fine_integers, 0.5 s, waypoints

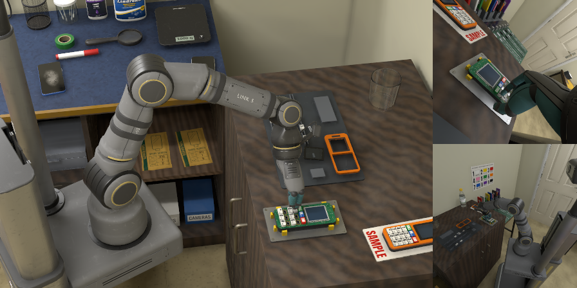R 411 -202 44, 5 10 -99, -41 -91 -12, 11, tips 13 23 104, 13 56 105, 5 37 62. Base. Camera -300 -1044 1305, 37 61 -70, 85 -53 -1
41118,-20226,4375,-29615,6326,-433,1099,1297,2258,10422,1300,5560,10532,530,3674,6235,0,0,0

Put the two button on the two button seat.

43482,-15318,6119,-30291,2854,-142,590,1307,2525,10409,1205,5375,10522,531,3677,6305,17,10,-2
